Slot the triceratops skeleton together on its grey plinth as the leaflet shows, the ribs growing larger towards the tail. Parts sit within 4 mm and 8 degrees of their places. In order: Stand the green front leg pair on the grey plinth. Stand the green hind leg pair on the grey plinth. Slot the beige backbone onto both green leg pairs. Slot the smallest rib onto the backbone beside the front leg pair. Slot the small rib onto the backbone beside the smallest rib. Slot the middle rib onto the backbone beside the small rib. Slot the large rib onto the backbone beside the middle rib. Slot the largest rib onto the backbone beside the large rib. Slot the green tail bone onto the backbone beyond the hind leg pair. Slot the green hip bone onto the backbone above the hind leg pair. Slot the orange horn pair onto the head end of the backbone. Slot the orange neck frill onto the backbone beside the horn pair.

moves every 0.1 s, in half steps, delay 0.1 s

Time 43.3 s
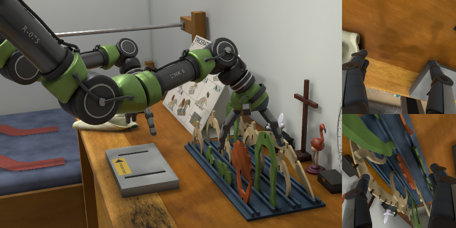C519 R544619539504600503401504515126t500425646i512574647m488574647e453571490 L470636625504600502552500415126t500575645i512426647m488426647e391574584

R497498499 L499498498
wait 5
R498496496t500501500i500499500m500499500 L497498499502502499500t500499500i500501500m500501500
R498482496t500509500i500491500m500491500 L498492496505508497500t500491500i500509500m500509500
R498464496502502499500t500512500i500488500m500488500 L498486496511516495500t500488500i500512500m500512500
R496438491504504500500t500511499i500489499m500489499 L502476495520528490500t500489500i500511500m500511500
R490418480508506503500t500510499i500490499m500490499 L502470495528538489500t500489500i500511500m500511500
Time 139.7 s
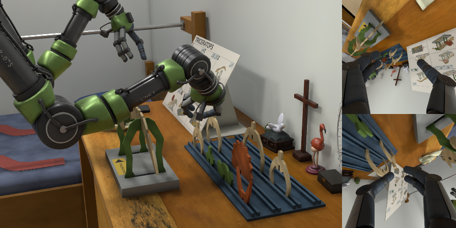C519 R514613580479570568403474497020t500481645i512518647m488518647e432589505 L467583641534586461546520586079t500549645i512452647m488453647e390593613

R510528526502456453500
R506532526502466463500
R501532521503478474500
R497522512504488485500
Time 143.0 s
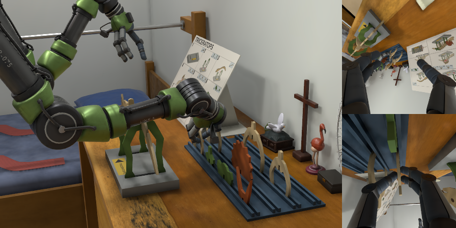C519 R515632586482574564404500473003t500489646i512510647m488509647e430589506 L467583641534586461546520586079t500549645i512452647m488453647e390593613

Rt500524487i500485492m500485492
Rt500524486i500483491m500482491
hold
Ri500482491m500482491
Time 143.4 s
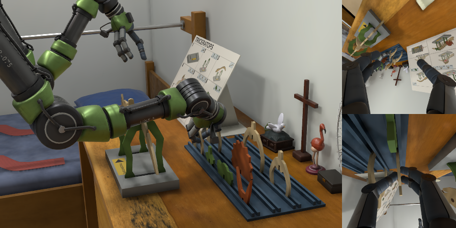C519 R515632586482574564404500473000t500492644i512509646m488509646e430589506 L467583641534586461546520586079t500549645i512452647m488453647e390593613

Rt500522488
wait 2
R497482499
R497464499
R497438499496504502500
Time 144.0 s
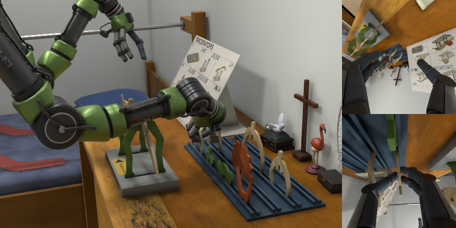C519 R515630586482574564404500473000t500492644i512509646m488509646e430589506 L467583641534586461546520586079t500549645i512452647m488453647e390593613

R497418499493508503500
R496392502487522506500
R496374502482538509500
R496368500480554510500
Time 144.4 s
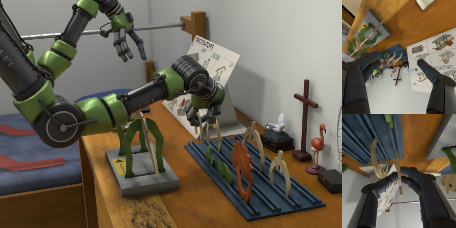C519 R514617586485577562402497480000t500492644i512509646m488509646e431589507 L467583641534586461546520586079t500549645i512452647m488453647e390593613

R496376497484566508500
R497394495488568503500
R497412493494564501500
R497434493497550499500
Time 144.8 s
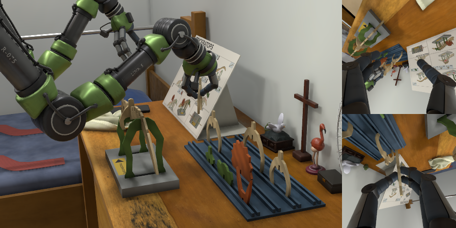C519 R515597585503582557402492517000t500492644i512509646m488509646e431587512 L467583641534586461546520586079t500549645i512452647m488453647e390593613

R497454493499536498500
R497474495499520498500
R497488495500510500500
hold
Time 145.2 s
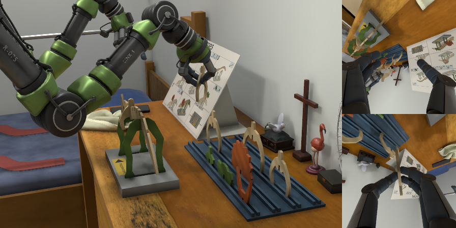C519 R515589585516582554407493537000t500492644i512509646m488509646e430586516 L467583641534586461546520586079t500549645i512452647m488453647e390593613

hold
hold
B496501500
B485503500
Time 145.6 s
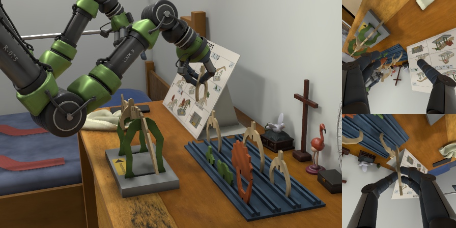C519 R515589585516582554407493537000t500492644i512509646m488509646e430586516 L467583641534586461546520586079t500549645i512452647m488453647e390593613

B470506500
B456509500
B447510500
B445510500
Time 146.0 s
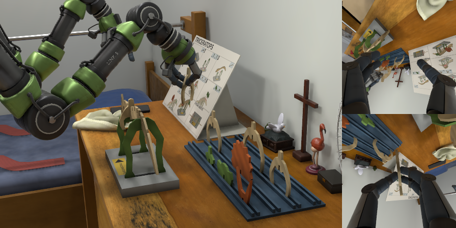C519 R501590583515582554407493537000t500492644i512509646m488509646e418587515 L453583640534586461546520586079t500549645i512452647m488453647e378593612

R497498499 B450510500
Rt500521489m500481490 B460508500
B475505500
hold
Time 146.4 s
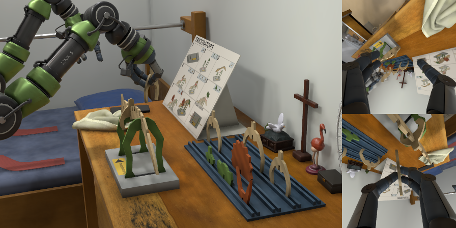C519 R478588582516582554407494537000t500492644i512509646m488509646e397586513 L430582638535585461547520586079t500549645i512452647m488453647e357593610

hold
hold
hold
hold
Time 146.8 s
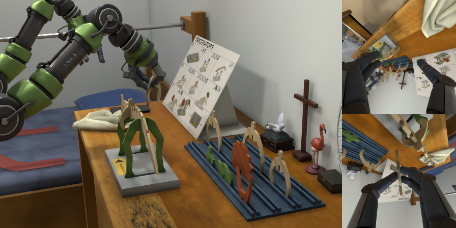C519 R481590582515583554407493537000t500492644i512509646m488509646e395586513 L433583639534586461546521586079t500549645i512452647m488453647e355593610

hold
hold
hold
hold
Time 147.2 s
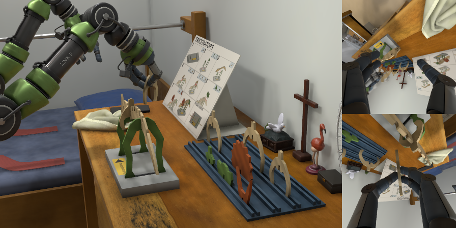C519 R478589582516582554407493537000t500492644i512509646m488509646e395586513 L430582639535585461546520586079t500549645i512452647m488453647e354593610

hold
hold
hold
R494494496
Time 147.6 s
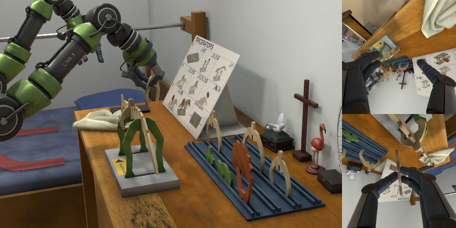C519 R480590582516582554407493537000t500492644i512509646m488509646e395586513 L432583639534586461546520586079t500549645i512452647m488453647e355593610

R495484494501510497500
R492470488499520494500
R484452481500536491500
R474438473501548488500
